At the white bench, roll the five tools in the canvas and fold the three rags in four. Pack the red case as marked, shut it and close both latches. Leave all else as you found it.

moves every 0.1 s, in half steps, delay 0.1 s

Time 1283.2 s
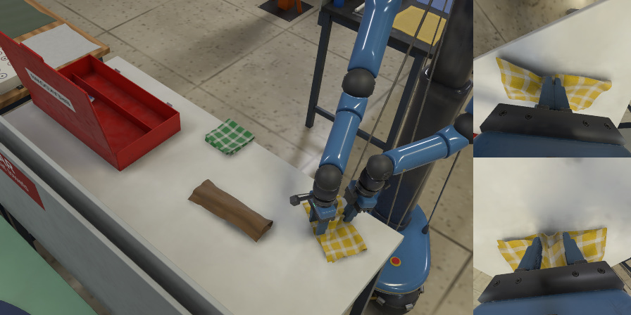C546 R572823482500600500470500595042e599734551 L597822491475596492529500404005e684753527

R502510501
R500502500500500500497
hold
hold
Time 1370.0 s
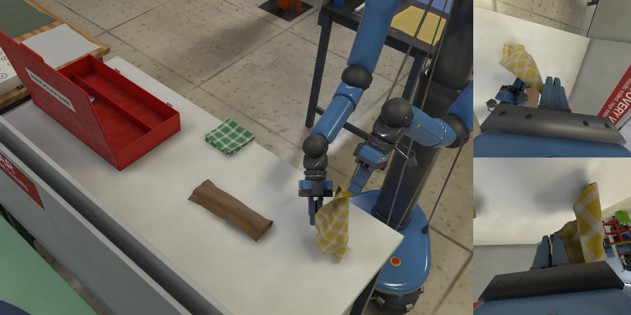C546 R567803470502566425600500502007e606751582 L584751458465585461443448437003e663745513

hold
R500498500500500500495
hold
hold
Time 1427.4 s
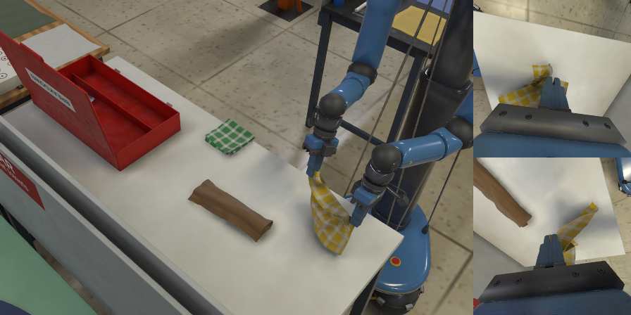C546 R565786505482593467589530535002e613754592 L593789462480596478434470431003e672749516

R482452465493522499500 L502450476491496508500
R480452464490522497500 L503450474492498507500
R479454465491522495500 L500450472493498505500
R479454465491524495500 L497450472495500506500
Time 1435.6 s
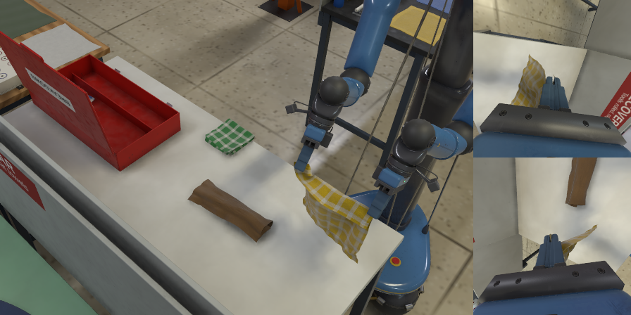C546 R550752480468586460526548584002e600742565 L593752440467587463441451436003e665743505

R500498500510472510500
R500500500507472511500 L501498498
R499500502507472511500
R499498502508472512500
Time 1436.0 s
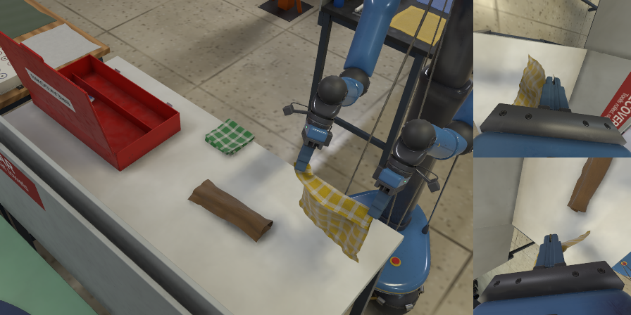C546 R550753480470586459503543590002e599743565 L594752440467587463441451436003e665743505

R502498501508472512500
R502500501510472510500 L503500500
R500500500508472509500
R500498500505476509500
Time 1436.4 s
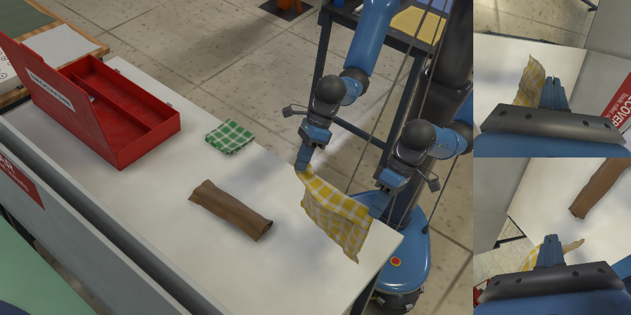C546 R550752480472587459479536591002e599742565 L594752440467587463441450436003e665743505

R500500500507480508500
R500500500505486507500
R500498500502492504500
R502500501
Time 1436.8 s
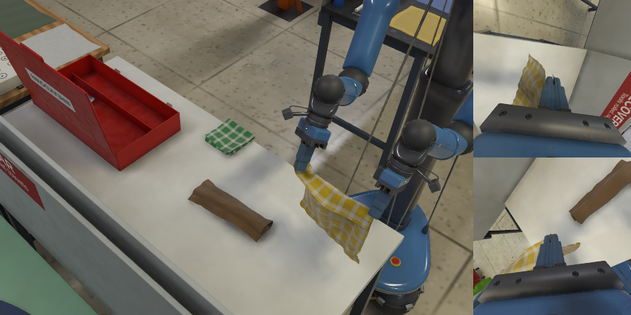C546 R550752480472587458465531588002e598742565 L594752440467587463441451436003e665743505

hold
hold
hold
hold
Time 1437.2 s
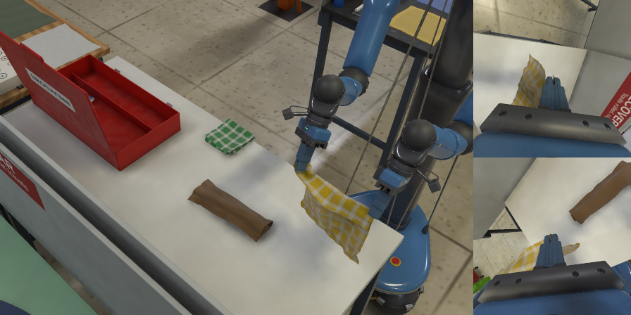C546 R550753480473587458465531588002e598742565 L594752440467587463441451436003e665743505

hold
hold
R493500489 L494502488
R486502476502500501500 L487504474
R480506464503500502500 L480506464499498502500
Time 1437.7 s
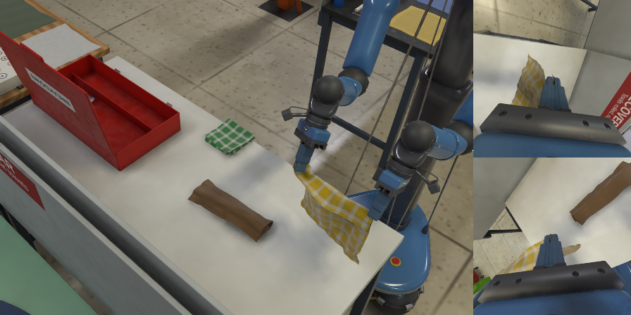C546 R549753478472587458465531588002e598742564 L593752438467587463441451436003e665743504

R477508456503502502500 L477510458
R474512459 L472516458
R472516465 L470518463
R469520468499500502500 L471520466
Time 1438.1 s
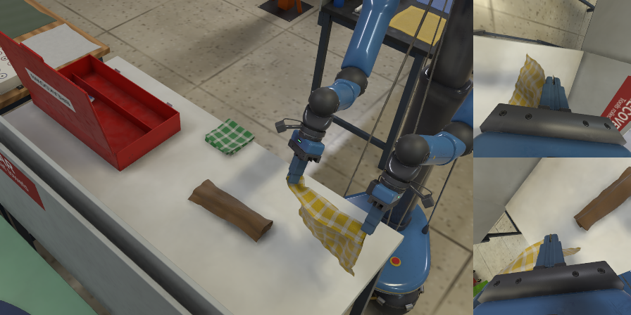C546 R543755469471587461465529589002e595737558 L587755429467587463442450435003e661739499

R471524469 L472522470500500500500
R482534481500500500500 L482532481
R497542495503500500500 L495542493501500498500
R509542507503500500500 L508544509
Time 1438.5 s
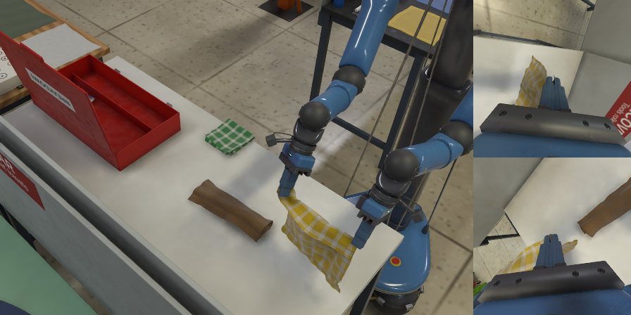C546 R538762464471587461465529589002e592733554 L582762424467587463442451435003e658736496

R518540517502498497500 L516538518502500497500
R524534527502498497500 L524532527504500498500
R529528534505500497500 L529530534505500497500
R533528536505500497500 L531528535504500495500
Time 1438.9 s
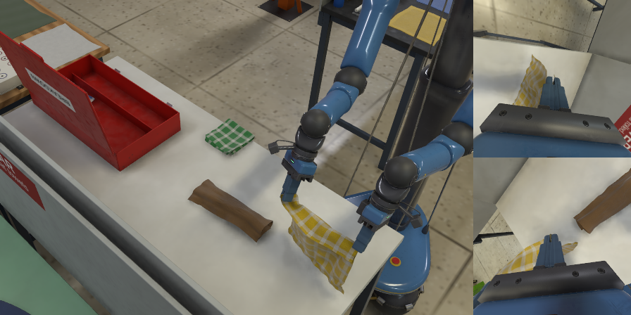C546 R542771468473589463465527590002e594737558 L586771428469589466441454434003e661739499

R531528535505500497500 L531528535504500495500
R529530534 L531530532
R529530531504500498500 L529532531504500498500
R529532531504500498500 L528532532505500497500
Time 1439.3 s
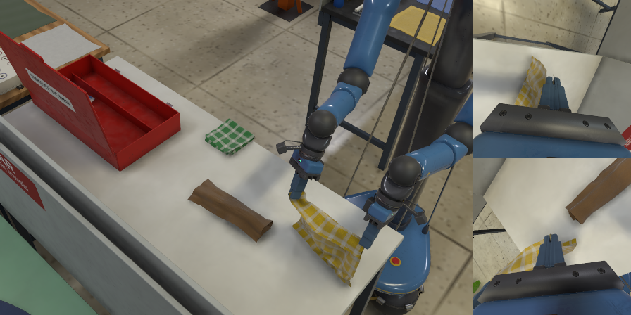C546 R549777476475590466466525591002e599742564 L593777435472590468440457433003e667744505

R528532532502500497500 L529532534
R528532532504500495500 L529530534502500497500
R531530532505500497500 L528530532502500497500
R531530532504500498500 L529532531502500497500
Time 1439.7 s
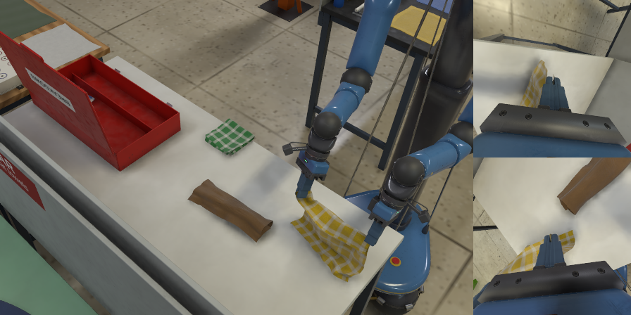C546 R555784483477592468467523591002e603746571 L600784443474592470439460432003e673748510

R528532532504500498500 L529532531504500495500
R526534531504500498500 L528532530
R528536530502500497500 L524536527504500498500
R526536528502500497500 L523536526504500498500
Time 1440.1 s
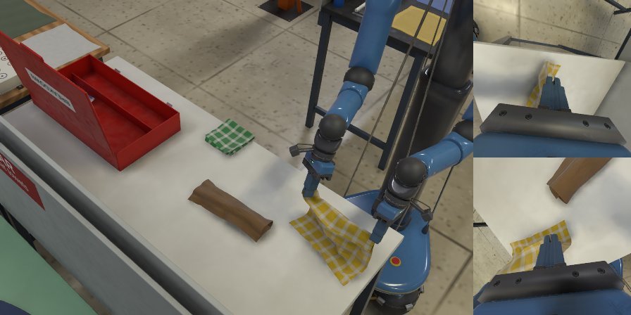C546 R562792490478593471467521592002e607750578 L606792449476593472438463431003e679751516

R526536528504500498500 L524536527502500497500
R528536530504500498500 L524536527502500497500
R528536530504500498500 L524536527504500498500
R526536528502500497500 L524536527504500498500
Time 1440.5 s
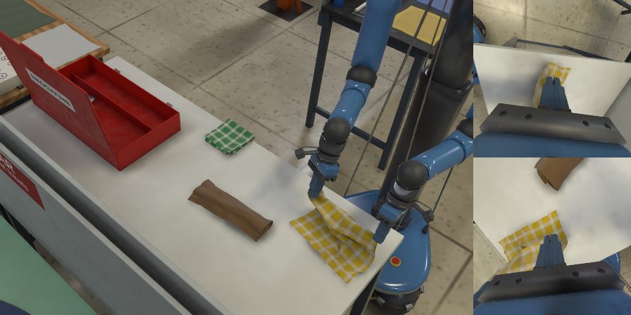C546 R568800496480594473468519593002e611752584 L611800455478594475437466430003e684753521

R525536530502500497500 L523534526502500497500
R526536531504500498500 L524536527502500497500
R528536530504500498500 L524536527502500497500
R528536530505500497500 L523536526505500497500
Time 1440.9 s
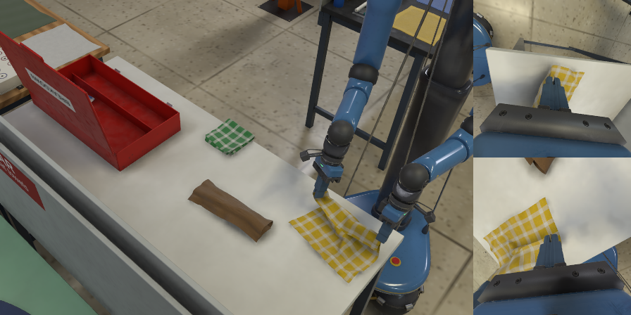C546 R574809503482595476468518593002e614754590 L616809461480595477436469429003e690754525

R528534530505500497500 L524536524505500497500
R528536530505500497500 L523534523504500495500
R526534528504500495500 L523534526504500495500
R523532529504500495500 L521534525505500497500
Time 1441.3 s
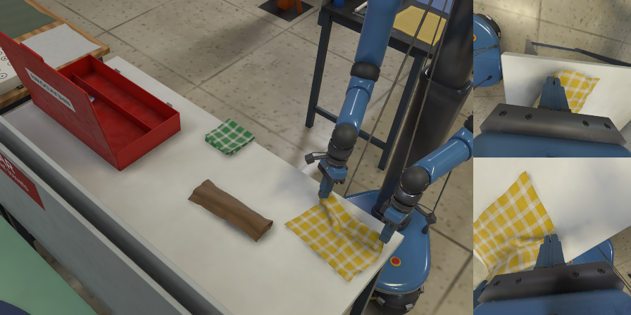C546 R580817509484597479468515594002e616754596 L622817467483596480436474428003e693755528

R523530526505500497500 L519530521505500497500
R519526521 L516524518504500495500
R514518514502500497500 L512518514
R508510509 L505510507
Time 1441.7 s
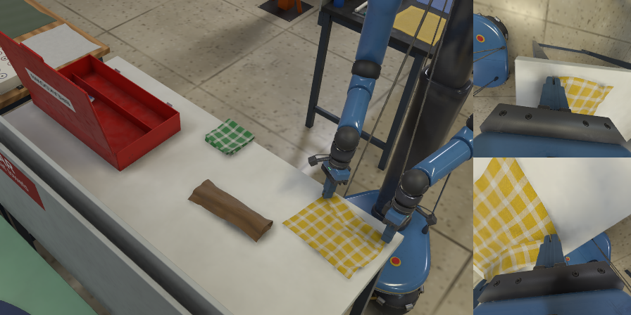C546 R584823514486597482469513594002e618755600 L625823471485597483435478428003e696755530

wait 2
R500498500
R502498501
R505496507500506500500 L505498504
R508494512498516499500 L509496507
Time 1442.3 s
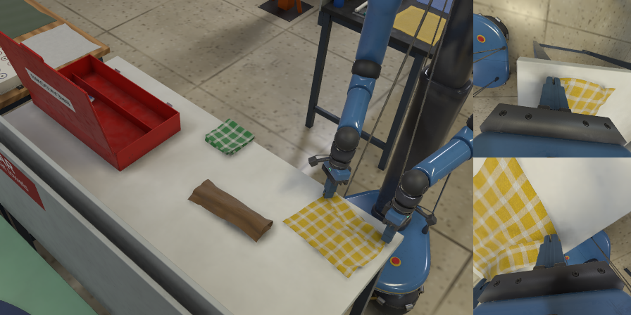C546 R585824515487598482469513594002e618755600 L626824472485597483435478427003e697755531

R515494517498524496500 L511494512
R518492519497528495500 L513492513
R518490522497528495500 L514492514
R518490522497530495500 L514492514503502500500
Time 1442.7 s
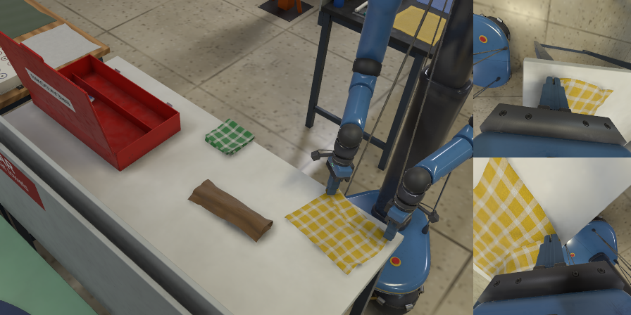C546 R588822519487598483485515598002e620755604 L628822474485597483435478427003e699755533

R517496521497530495500 L513496513
R515502520497530495500 L511500512
R515506517497530495500 L512502514
R515506517497532495500 L512504514
